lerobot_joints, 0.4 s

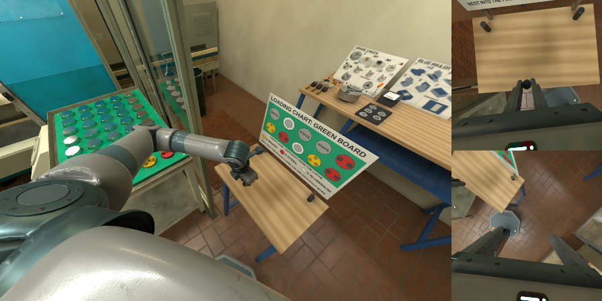R joints 130 76 -95 139 -57 104 -113, 333 -361 484, 0 0 -100, 0 -100 0, 128. L joints 54 36 -80 128 46 -90 59, 482 100 127, 24 -12 -96, -45 -89 0, 23. Torso joints 942. Base. Head 25 50. Camera 125 31 763, 58 27 -77, 42 -91 0
{"right_j1.pos": 130.5, "right_j2.pos": 75.6, "right_j3.pos": -95.2, "right_j4.pos": 139.0, "right_j5.pos": -57.3, "right_j6.pos": 103.8, "right_j7.pos": -112.9, "right_grip.pos": 100, "left_j1.pos": 54.4, "left_j2.pos": 36.1, "left_j3.pos": -80.1, "left_j4.pos": 127.6, "left_j5.pos": 46.4, "left_j6.pos": -89.6, "left_j7.pos": 59.3, "left_grip.pos": 18, "t1.pos": 942.3, "forward.pos": 0.0, "left.pos": 0.0, "turn_left.pos": 0.0, "pan.pos": 25.0, "tilt.pos": 49.9}

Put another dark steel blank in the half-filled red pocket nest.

{"right_j1.pos": 130.5, "right_j2.pos": 75.6, "right_j3.pos": -95.2, "right_j4.pos": 138.9, "right_j5.pos": -57.3, "right_j6.pos": 103.9, "right_j7.pos": -112.9, "right_grip.pos": 100, "left_j1.pos": 51.8, "left_j2.pos": 55.4, "left_j3.pos": -79.2, "left_j4.pos": 134.6, "left_j5.pos": 47.6, "left_j6.pos": -80.2, "left_j7.pos": 52.7, "left_grip.pos": 0, "t1.pos": 941.9, "forward.pos": -0.2, "left.pos": -0.1, "turn_left.pos": 0.0, "pan.pos": 25.0, "tilt.pos": 49.9}
